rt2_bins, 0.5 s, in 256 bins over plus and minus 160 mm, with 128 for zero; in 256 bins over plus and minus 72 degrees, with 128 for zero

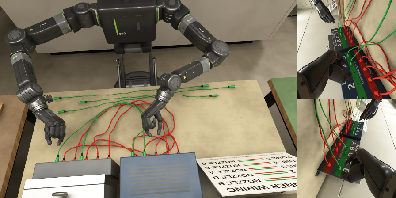R 654 -326 143, 85 -14 -50, 17 99 2, 11, tips 15 29 124, 15 65 126, 6 43 74, -10 40 66, -21 39 59. L 645 87 145, 85 13 -51, -17 98 -3, 11, tips 15 -29 124, 15 -65 125, 7 -43 74, -10 -40 66, -22 -39 59. Base. Camera 881 63 887, -47 1 -88, 6 100 -2

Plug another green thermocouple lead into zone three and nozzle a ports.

0 96 123 123 130 126 104 226 128 128 128 128 128 128 128 128 128 128 128 128 128 128 128 93 177 123 125 128 153 226 128 128 128 128 128 128 128 128 128 128 128 128 128 128 128 128 128 128
